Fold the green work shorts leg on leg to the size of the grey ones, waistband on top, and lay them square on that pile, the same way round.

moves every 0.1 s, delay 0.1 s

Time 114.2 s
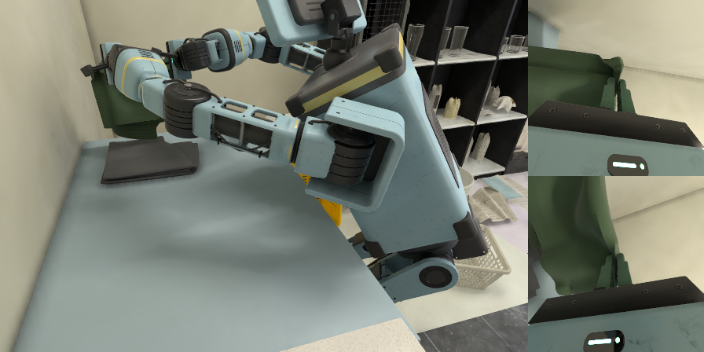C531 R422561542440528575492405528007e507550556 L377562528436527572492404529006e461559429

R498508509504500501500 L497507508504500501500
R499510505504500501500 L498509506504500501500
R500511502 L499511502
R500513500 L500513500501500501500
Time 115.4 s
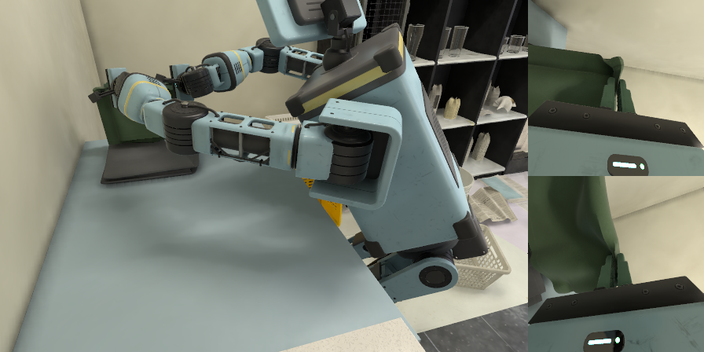C531 R422578543440524576493403525007e506559558 L377578529436523573494403525006e459569428

R502507497 L501508496e498501494
R501504498 L501504498e499498497
R500501499 Le500499499
hold
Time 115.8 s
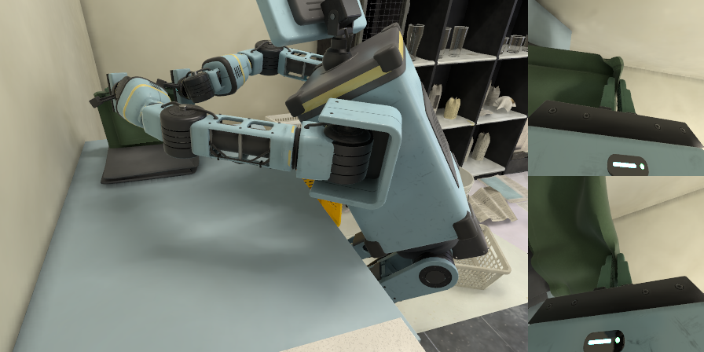C531 R422580542440524576493403525007e505561557 L377581528436523573493403525006e459569426

hold
hold
hold
hold
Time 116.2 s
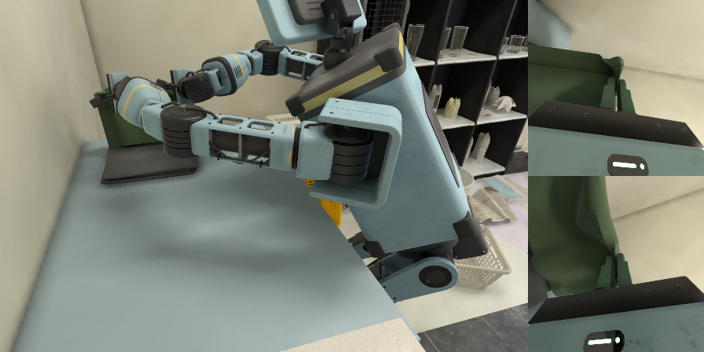C531 R422580542440524576493403525007e505561557 L377581528436523573493403525006e459569426

hold
hold
hold
hold
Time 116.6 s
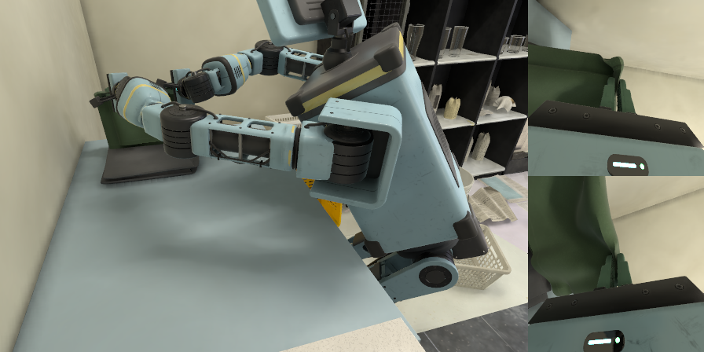C531 R422580542440524576493403525007e505560557 L377581528436523573493403525006e459569426

hold
hold
L500500499
R501503497 L500503497
R502506494 L501506495
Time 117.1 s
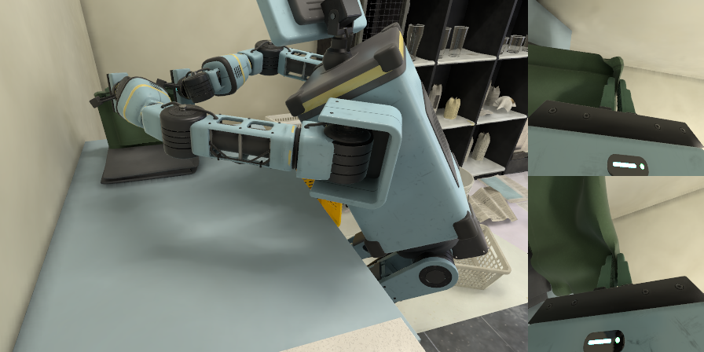C531 R422580542440524576493403525007e505560557 L377581528436523573493403525006e459569425

R502508492500500500500 L502508492
R503507490 L502508489
R504507487e496501491 L503507487
R504506484e497500491 L504505485
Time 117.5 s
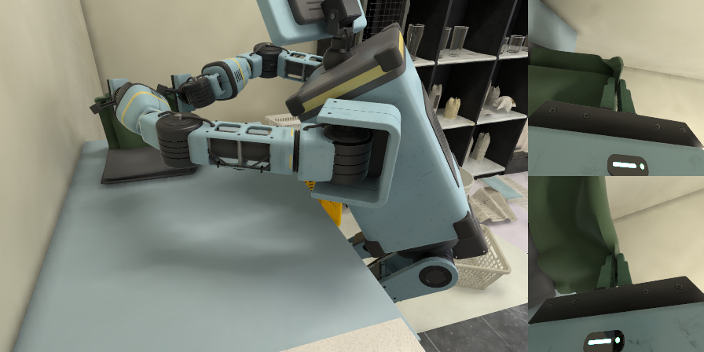C531 R423583538440524576493403525007e504562555 L378584525436523573493403525006e458572421

R504505484e496503490 L504505483
R505506484e496503490 L504507484499500500500
R504509485499500500500 L504509486
R504509486498500500500 L504509487499500500500
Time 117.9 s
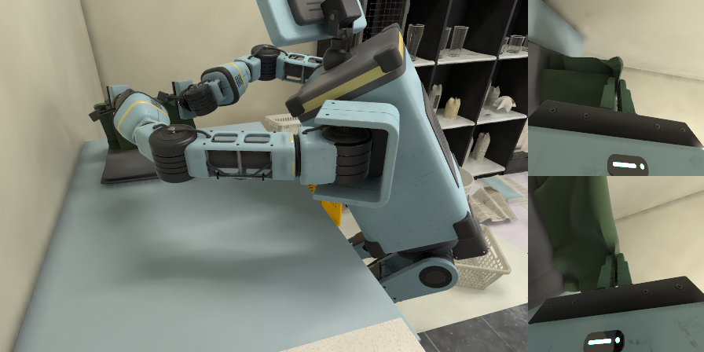C531 R425587531440524576493403525007e503563551 L380588517436524573493404526006e456576412

R503510488 L503510488499500499500
R503510490499500499500 L503511490498500499500
R502510492 L502510492
R502508494499500500500 L501508493
